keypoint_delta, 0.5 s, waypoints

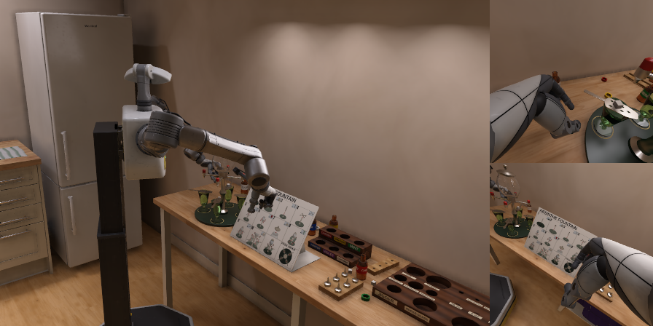R 63 649 1477, -24 95 19, 64 1 76, 20, tips 16 26 122, 17 76 124, 7 47 80, -11 43 71. L -133 850 2352, 33 79 -52, -81 -5 -59, 14, tips 15 -29 134, 17 -72 135, 7 -47 80, -11 -43 71. Base. Camera 1782, 1 30 95, 100 -3 0

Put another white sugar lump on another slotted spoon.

R501500501496501496502501503t500500500i500500500m500500499r500500500 L478593558520481487512481483t500500500i500500500m500500500r500500500
